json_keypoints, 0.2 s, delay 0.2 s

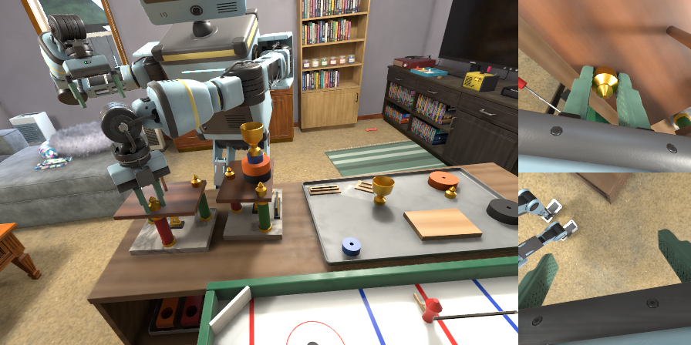R 361 -266 1140, 12 23 -97, 88 -47 0, 110. L 630 33 951, 0 0 -100, -77 64 0, 26. Base. Camera 1020 423 1301, -82 -25 -52, -23 97 -10
{"right": {"points": [346.6, -293.4, 1255.7, 304.0, -235.8, 1139.5, 418.8, -296.8, 1139.9]}, "left": {"points": [630.7, 33.0, 1071.2, 612.7, 48.0, 951.3, 648.3, 18.7, 951.1]}, "base": [0.0, 0.0, 0.000]}

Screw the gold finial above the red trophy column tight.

{"right": {"points": [346.9, -293.3, 1255.9, 304.2, -235.7, 1139.7, 419.0, -296.7, 1140.1]}, "left": {"points": [630.2, 33.2, 1071.1, 629.8, 55.7, 951.2, 631.0, 11.5, 951.0]}}
